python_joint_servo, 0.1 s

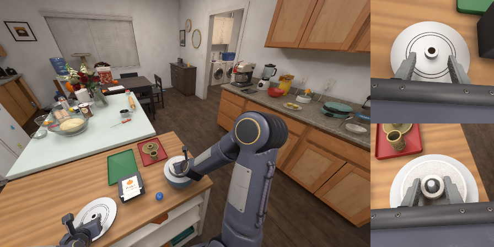R joints 2 20 -2 132 30 -29 140, 488 -253 130, 75 -9 -66, -12 -99 0, 40. L joints 4 34 0 140 15 -46 152, 448 207 65, 75 1 -66, 2 -100 0, 56. Torso joints 575. Base. Camera 50 -43 728, 73 -40 -56, -48 -87 0
right.servo_j([0.041, 0.351, -0.038, 2.312, 0.529, -0.499, 2.437])
right.gripper.move(0.040)
left.servo_j([0.068, 0.591, 0.004, 2.449, 0.270, -0.808, 2.653])
left.gripper.move(0.056)
torso.move(0.575)
base.move(0.000, 0.000, 0.000)

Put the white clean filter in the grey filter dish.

right.servo_j([0.038, 0.353, -0.038, 2.311, 0.533, -0.501, 2.436])
right.gripper.move(0.001)
